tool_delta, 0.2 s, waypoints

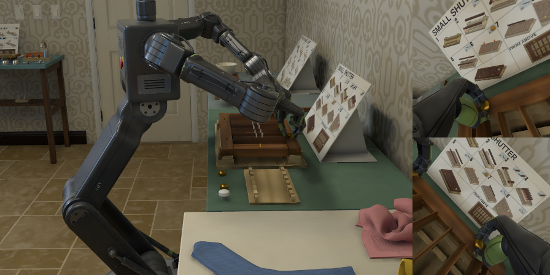R 282 519 1685, 1 100 1, 98 -1 22, 17, tips 15 30 124, 24 61 125, 7 62 125, -10 43 56, -22 42 51. L 284 518 1943, 0 100 1, -98 1 -21, 16, tips 16 -29 125, 23 -63 126, 6 -58 125, -10 -43 56, -22 -42 51. Base. Camera 588, -1 30 95, 100 2 0

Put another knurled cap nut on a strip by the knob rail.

R500500501499498544485t503516495i498492497m500493497r500499500l501499501 L500500500500501543486t501481494i499510497m499509495r500500500l501501500 B500500500
